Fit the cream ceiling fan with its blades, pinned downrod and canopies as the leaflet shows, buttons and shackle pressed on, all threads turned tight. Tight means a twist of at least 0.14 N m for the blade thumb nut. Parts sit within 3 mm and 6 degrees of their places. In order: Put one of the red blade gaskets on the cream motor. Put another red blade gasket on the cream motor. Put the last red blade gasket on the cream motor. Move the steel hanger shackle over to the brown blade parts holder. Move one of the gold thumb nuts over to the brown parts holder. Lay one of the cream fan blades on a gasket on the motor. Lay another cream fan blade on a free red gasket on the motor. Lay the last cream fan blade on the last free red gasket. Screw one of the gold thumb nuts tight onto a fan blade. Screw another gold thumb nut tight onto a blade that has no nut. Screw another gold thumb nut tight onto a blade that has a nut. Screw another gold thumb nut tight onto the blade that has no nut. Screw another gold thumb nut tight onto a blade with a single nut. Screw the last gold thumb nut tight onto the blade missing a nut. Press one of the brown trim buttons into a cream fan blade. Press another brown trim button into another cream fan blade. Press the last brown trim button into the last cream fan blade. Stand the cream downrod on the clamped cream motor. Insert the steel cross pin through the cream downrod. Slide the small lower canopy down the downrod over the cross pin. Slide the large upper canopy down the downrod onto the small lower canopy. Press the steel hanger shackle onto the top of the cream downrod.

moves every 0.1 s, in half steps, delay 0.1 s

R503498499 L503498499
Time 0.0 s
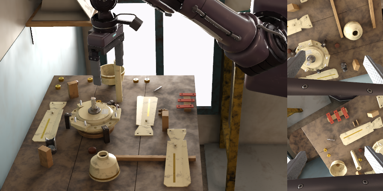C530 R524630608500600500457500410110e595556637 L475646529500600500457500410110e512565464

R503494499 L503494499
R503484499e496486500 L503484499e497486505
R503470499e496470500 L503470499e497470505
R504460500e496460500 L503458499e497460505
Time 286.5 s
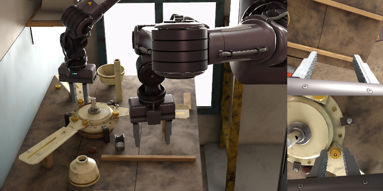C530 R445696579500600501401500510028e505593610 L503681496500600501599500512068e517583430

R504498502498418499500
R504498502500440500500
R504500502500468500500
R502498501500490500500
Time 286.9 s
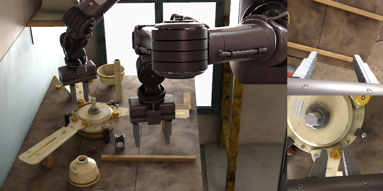C530 R445696579500600500410500456027e505590609 L503681496500600501599500512068e516582430

hold
hold
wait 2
R504498502500524500500
R504498502500552500500
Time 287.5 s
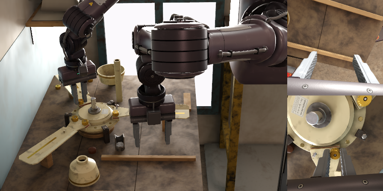C530 R445696578500600500411500455018e505590608 L503681496500600501599500512068e516582430

R504498502500576500500
R504498502500588500500
R504498502500570500500
R504498502500546500500
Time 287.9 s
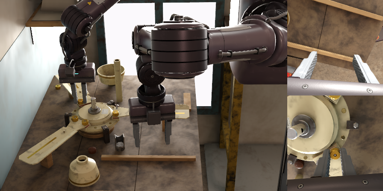C530 R445696578500600500400500506018e505594610 L503681496500600501599500512068e517582430

R504498502500534500500
R504498502500532500500
R504498502500534500500
R504498502500534500500
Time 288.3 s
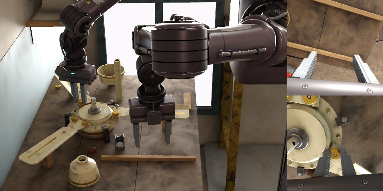C530 R445697578500600500407500537018e505596611 L503681496500600501599500512068e517582430

R504498502500532500500
R504498502500532500500
R505498503500534500500
R505498503500534500500
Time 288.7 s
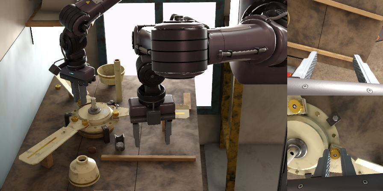C530 R445697578500600500419500559018e505598612 L503681496500600501599500512068e517582430

R505498503500534500500
R504498502502538501500
R504498502503562499500
R504498502500588500500
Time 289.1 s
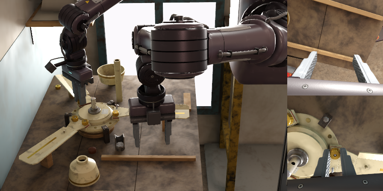C530 R445697578500600500439500579018e505600613 L503681496500600501599500512068e517582430

R504498502500598500500e498510495
R505498503500594500500e497502494
R506498501500572500500e495496493
R504498500500548500500
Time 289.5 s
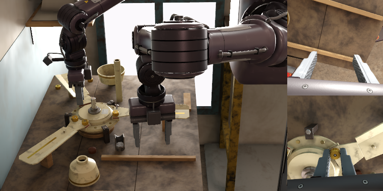C530 R445697578500600500504500600018e506602613 L503681496500600501599500512068e517582430

R504498500500536500500
R504498500500532500500
R505498503500532500500e496500491
R505498503500538500500 Le498502499
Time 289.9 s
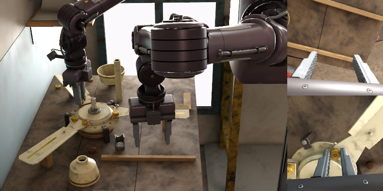C530 R445697578500600500536500593018e506602614 L503681496500600501599500512068e516582430

R504498500500562500500e495504493
R504498500501588498500e494498485
R504498500501598498500e494496485
R504498500502600501500
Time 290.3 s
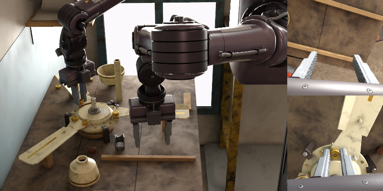C530 R445697578500600500568500573018e506602613 L503681496500600500599500512068e517583430

R504498500502600501500e499504493
R504498502500596500500e494500490
R504498502500574500500
R504498500500488500500
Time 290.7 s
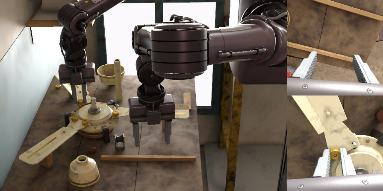C530 R445697579500600500600500497018e506602613 L503681496500600501599500512068e517583430

L502498501
R503498499
hold
hold
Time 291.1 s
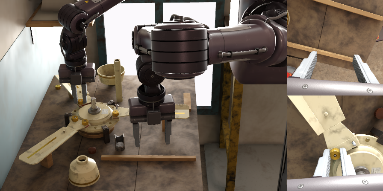C530 R445697579500600500600500502017e506602613 L503681496500600500599500512068e517583430

R503498499500524500500
R503498499500552500500e498502495
R503498499499580502500e498502495 Le498500504
R504498502500478500500e497506494
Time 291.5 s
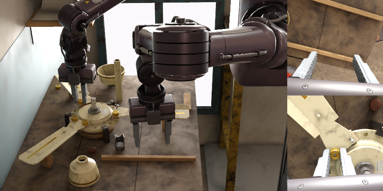C530 R445697578500600500597500477018e506602613 L503681496500600501599500512068e517584430

hold
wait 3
R504498502500500500511
hold
hold
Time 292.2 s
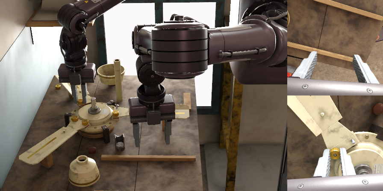C530 R445697578500600500600500493017e506602613 L503681496500600501599500512068e517583430

hold
hold
hold
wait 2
R503490499
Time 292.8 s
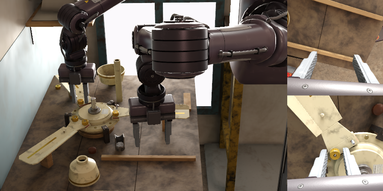C530 R445696579500600500600500493028e506602613 L503681496500600501599500512068e517583430

R507480499
R520472502e503472511
R536472501500500500505e509466525
R562478499e518466539
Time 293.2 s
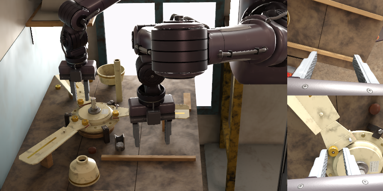C530 R446693578500600500600500493028e506599615 L502681496500600501599500512068e517582430

R587490499e524476552
R605496500
R614502500
R617506507500494500500
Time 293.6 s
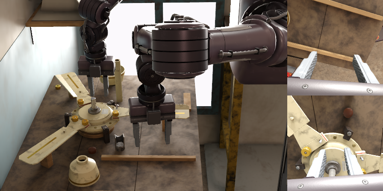C530 R464690578500600500600500493033e512593627 L503681496500600501599500512068e517582430

R614506512497484501500e543500560
R604506527496468503500
R590504544494450503500
R565500560492434507500
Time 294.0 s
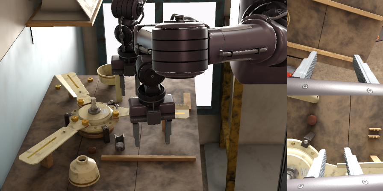C530 R488692582498600499600502506033e522594642 L503681496500600501599500512068e517582430

R539498571493426510500
R515496577493422512500
R499496577494418515500
R488494577496418516500
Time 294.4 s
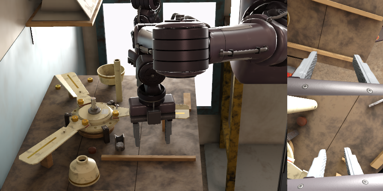C530 R498692597493599491582511557033e543595658 L503681497500600501599500512068e516583430

R480494578497418519500
R474494577498418521500
R471494578498420524500
R468494580496422528500
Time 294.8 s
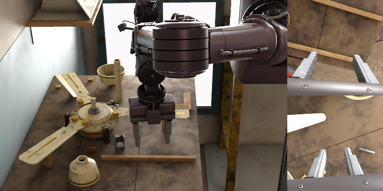C530 R493691614488598482530521593033e561598664 L503681497500600500599500512068e516583430

R462496582494424533500
R455500583493426537500
R448502583493430542500
R441504584489438546500
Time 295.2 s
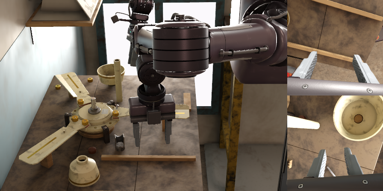C530 R484690633479592468469525592033e569600666 L503681497500600500599500512068e516583430

R433506582485446549500
R424512573481458551500
R421518562480468550500
R424526539482476542500
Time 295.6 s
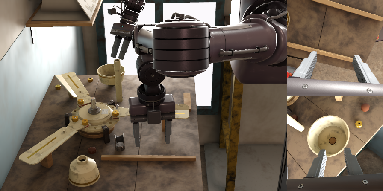C530 R469692651465576446428515568033e560602664 L503681497500600500599500512068e516583430

R429532514484482534500
R444538486489490524500
R461540467496498512500
R473528465497500505500
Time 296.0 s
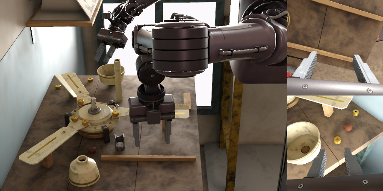C530 R453700656457559432416502555033e543616656 L502681497500600500599500512068e517583430

R485516474
R494508485
hold
hold
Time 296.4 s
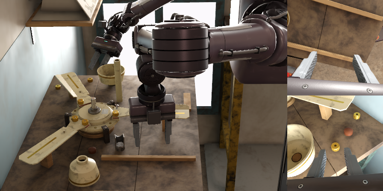C530 R449704651456557431416500554033e539622652 L503681497500600500599500512068e517582430

hold
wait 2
R502496496
R501494494
hold
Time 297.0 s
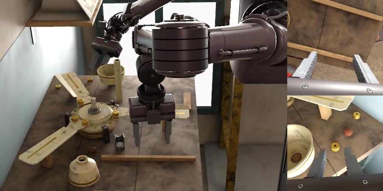C530 R449705651455557431416500555033e539622652 L503681497500600500599500512068e517582430

hold
R497506489
R491514479
R487518473
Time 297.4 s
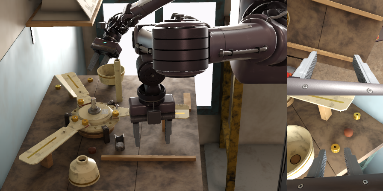C530 R448706649456557431416501554033e539622652 L503681497500600500599500512068e516582430

R487516474502502501500
R489514478
R493510480
R496506486
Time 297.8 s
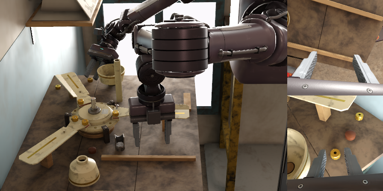C530 R445709645455557432417500555033e537625649 L502681497500600500599500512068e517582430

R500500496
hold
R502496496500500500477
hold
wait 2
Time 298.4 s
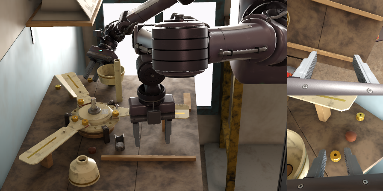C530 R444710643455557432417500555033e536626648 L503681497500600500599500512068e516582430

hold
hold
hold
hold
R510488507
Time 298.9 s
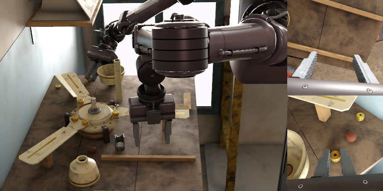C530 R444710643455557432417500555018e536626648 L503681497500600500599500512068e516582430

R517478518
R528462536504500502500
R536448542507502504500
R535440532513508509500
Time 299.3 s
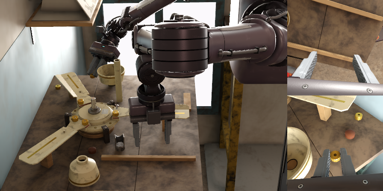C530 R447708646455558432417500555018e539622652 L502681497500600500599500512068e517582430

R532438513520512513500
R527438492524514515500
R518442467527518517500
R512444449529524518500
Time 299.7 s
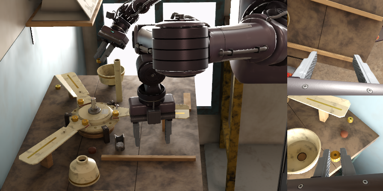C530 R454693652444562445423484561018e557607663 L503681497500600500599500512068e517583430

R509444430523528517500
R507444408513534514500
R507450395496538507500
R505458389481538501500
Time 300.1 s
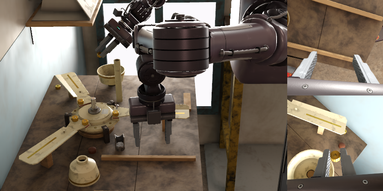C530 R456681637427561471441464572018e574603666 L503681497500600500599500512068e517583430

R506468385472536496500
R502472383466536495500
R498484383469532494500
R493498383472524496500
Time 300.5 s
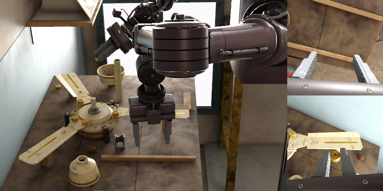C530 R457674616421558480461478589018e570604666 L503681497500600500599500512068e516582430

R488518391479518498500
R486536404486512497500
R488552430492506498500e420526468
R494560456496504500500
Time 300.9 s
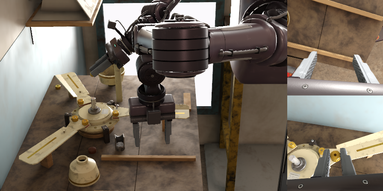C530 R454678589420558483478498597018e551609661 L503681497500600500599500512068e516582430

R498552478
R503536495
R504518502
R503506499
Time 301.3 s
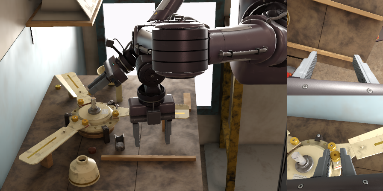C530 R453689582420558484480500598018e543614656 L503681496500600500599500512068e517583430

hold
hold
R502498501
hold
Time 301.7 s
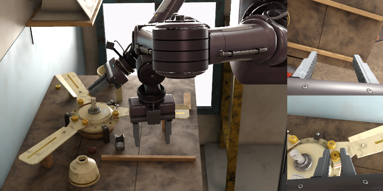C530 R453690582420558483480500598018e542614656 L503681496500600500599500512068e517583430

R502498501
R501500503
hold
hold
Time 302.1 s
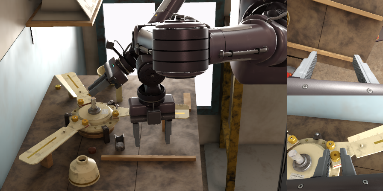C530 R452690583420557483480500598018e543614656 L503681497500600500599500512068e517583430

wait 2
R503500499
R503502499
R503504499
R503506499
R503506499
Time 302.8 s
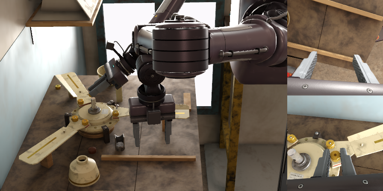C530 R453691583420558483480500598018e542614656 L503681497500600500599500512068e517583430

R503508499
R503508499
R503510499
R503508499
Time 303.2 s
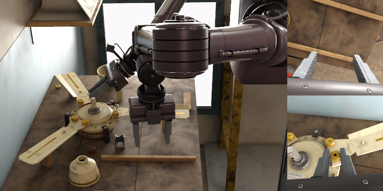C530 R453693583420557483480500598018e542615656 L503681497500600500599500512068e517583430

R503506499
hold
hold
R502500501500500500511
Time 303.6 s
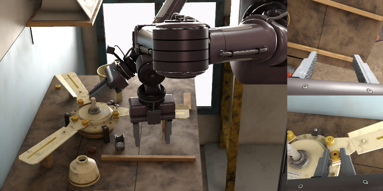C530 R453694583420557483480500598017e542616655 L503681496500600500599500512068e517583430

hold
hold
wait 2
R501498498
hold
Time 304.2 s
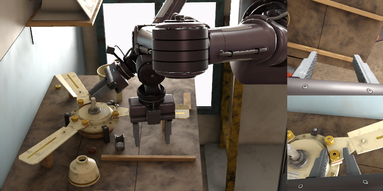C530 R453695583420557483480500598028e542616655 L503681497500600500599500512068e517583430

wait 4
R504498497
hold
hold
R503498499
R507488499499500497500
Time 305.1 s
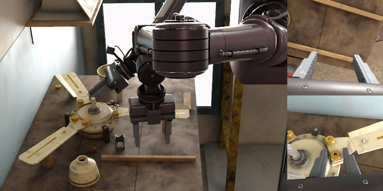C530 R453694583420557483480500598028e541616655 L503681497500600500599500512068e517583430

R516474500501500494500
R525458491502500483500e495460504
R534450484505500471500e475438496
R536448481511496463500e456432481
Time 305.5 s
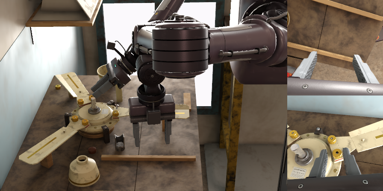C530 R456689582424563483479501598028e542612657 L503681497500600500599500512068e517583430

R536452481517492457500e438436467
R535456482519490453500e432442454
R530458482525482454500
R526458482530462457500
